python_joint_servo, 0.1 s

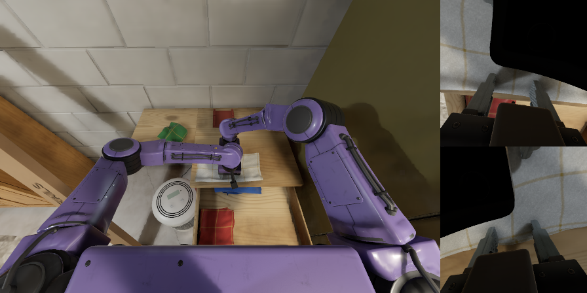R joints 108 -7 26 72 -17 -53 -124, 532 -43 869, -6 0 -100, 4 100 0, 57. L joints 76 12 78 93 -81 -90 109, 421 -41 870, 5 0 -100, -5 -100 0, 58. Torso joints 824. Base. Head 0 54. Camera 123 0 1530, 58 0 -81, 0 -100 0
right.servo_j([1.891, -0.125, 0.462, 1.258, -0.303, -0.927, -2.158])
right.gripper.move(0.057)
left.servo_j([1.331, 0.211, 1.360, 1.629, -1.416, -1.579, 1.910])
left.gripper.move(0.058)
torso.move(0.824)
base.move(0.000, 0.000, 0.000)
head.move(-0.001, 0.949)

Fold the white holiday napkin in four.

right.servo_j([1.888, -0.127, 0.461, 1.256, -0.305, -0.923, -2.159])
left.servo_j([1.324, 0.211, 1.364, 1.628, -1.422, -1.582, 1.910])
head.move(-0.001, 0.946)
